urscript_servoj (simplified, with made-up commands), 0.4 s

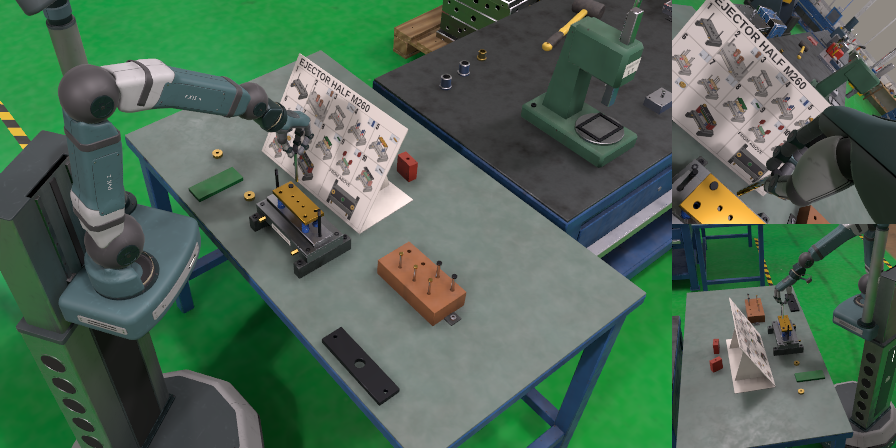R joints -59 0 125 18 0, 287 406 271, 1 1 -100, 51 86 1, 5, tips 15 36 125, 24 55 126, 6 57 125. Torso joints 644. Base. Camera 809 -815 1411, -23 65 -72, 95 32 -1
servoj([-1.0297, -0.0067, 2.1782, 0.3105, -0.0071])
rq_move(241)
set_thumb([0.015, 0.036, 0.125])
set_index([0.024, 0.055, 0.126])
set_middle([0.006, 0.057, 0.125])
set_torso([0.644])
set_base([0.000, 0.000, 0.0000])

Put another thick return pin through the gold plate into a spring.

servoj([-1.1032, -0.0486, 2.2845, 0.2466, 0.0021])
rq_move(255)
set_thumb([0.015, 0.040, 0.124])
set_index([0.024, 0.053, 0.125])
set_middle([0.006, 0.054, 0.124])
set_base([0.000, 0.000, -0.0002])
